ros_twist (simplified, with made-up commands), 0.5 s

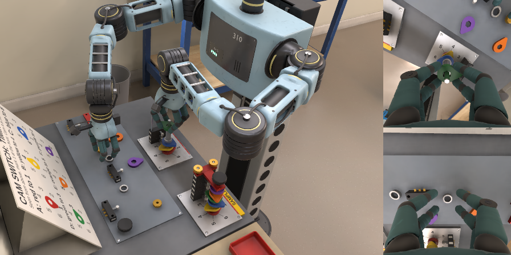R 502 -73 53, 0 0 -100, -9 -100 0, 32, tips 19 -24 131, 19 24 131, -19 24 132, -19 -24 131. L 317 -4 127, 0 0 -100, 40 -92 0, 20, tips 18 18 131, 19 -18 131, -19 -18 130, -19 18 130. Camera 853 699 887, -50 -56 -65, -79 60 9

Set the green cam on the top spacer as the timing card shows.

right_twist: {linear: {x: -0.018, y: 0.010, z: 0.008}, angular: {x: 0.00, y: 0.00, z: -0.34}}
right_gripper: {position: 0.032}
right_thumb: {thumb_x: 0.000, thumb_y: 0.000, thumb_z: 0.000}
right_index: {index_x: 0.000, index_y: 0.000, index_z: 0.000}
right_middle: {middle_x: 0.000, middle_y: 0.000, middle_z: 0.000}
right_ring: {ring_x: 0.000, ring_y: 0.000, ring_z: 0.000}
left_twist: {linear: {x: 0.000, y: -0.001, z: -0.031}, angular: {x: 0.00, y: 0.00, z: 0.00}}
left_gripper: {position: 0.016}
left_thumb: {thumb_x: 0.000, thumb_y: 0.000, thumb_z: 0.000}
left_index: {index_x: 0.000, index_y: 0.000, index_z: 0.000}
left_middle: {middle_x: 0.000, middle_y: 0.000, middle_z: 0.000}
left_ring: {ring_x: 0.000, ring_y: 0.000, ring_z: 0.000}
